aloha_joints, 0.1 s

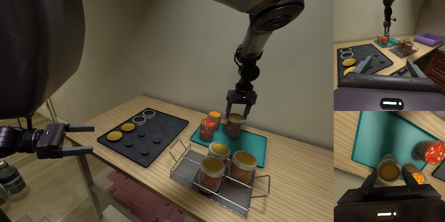R joints 58 75 -90 49 -60 14 -97, 359 -667 109, 0 0 -100, 26 97 0, 70. L joints 36 48 -109 109 16 18 30, 248 -61 155, 12 -98 -18, -99 -12 0, 100. Torso joints 934. Base. Camera -192 -202 476, 85 -21 -48, -22 -98 3
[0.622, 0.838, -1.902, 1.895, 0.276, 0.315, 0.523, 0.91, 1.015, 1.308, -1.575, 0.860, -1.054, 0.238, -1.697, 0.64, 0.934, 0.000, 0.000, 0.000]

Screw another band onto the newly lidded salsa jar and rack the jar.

[0.624, 0.839, -1.901, 1.899, 0.274, 0.311, 0.524, 0.91, 1.016, 1.304, -1.593, 0.863, -1.039, 0.243, -1.230, 0.57, 0.933, 0.000, 0.000, 0.000]
